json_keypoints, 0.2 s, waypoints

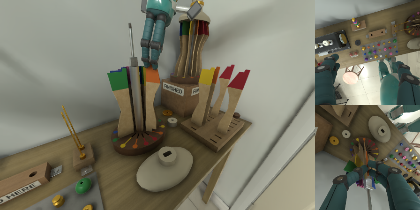R 483 -114 1026, 4 20 -98, -84 53 7, 0, tips 0 -7 145, 12 8 146, -12 8 146. L 340 322 1127, 1 0 -100, 0 -100 0, 126, tips 0 75 145, 12 -74 147, -12 -74 147. Base. Head -19 27. Camera 194 -30 1053, 84 -29 -45, -32 -95 0
{"right": {"points": [477.3, -138.0, 1143.8, 491.1, -119.3, 1025.7, 474.3, -108.6, 1027.1], "thumb": [0.0, -7.3, 144.9], "index": [11.5, 8.0, 146.1], "middle": [-11.5, 7.7, 146.3]}, "left": {"points": [338.7, 322.6, 1246.6, 340.1, 249.0, 1126.9, 339.8, 395.1, 1126.2], "thumb": [0.0, 75.1, 145.4], "index": [11.5, -74.1, 146.5], "middle": [-11.5, -74.1, 146.5]}, "base": [0.0, 0.0, 0.000], "head": [-0.330, 0.471]}

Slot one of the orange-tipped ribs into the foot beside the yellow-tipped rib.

{"right": {"points": [478.2, -138.4, 1137.8, 492.1, -119.6, 1019.7, 475.2, -108.9, 1021.1], "thumb": [0.0, 12.3, 133.8], "index": [11.5, -7.0, 138.5], "middle": [-11.5, -7.3, 138.8]}, "left": {"points": [338.8, 322.6, 1246.5, 340.1, 249.0, 1126.9, 339.9, 395.1, 1126.2]}, "base": [0.0, -0.1, 0.000], "head": [-0.329, 0.469]}
